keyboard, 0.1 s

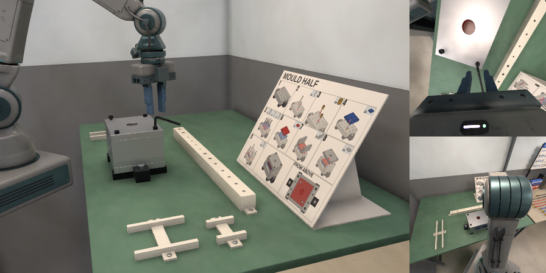R -137 226 1025, 0 100 -1, 72 0 69, 28. Base. Camera 1263, -1 29 96, 100 3 0

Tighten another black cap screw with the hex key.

> f8 w1 q3
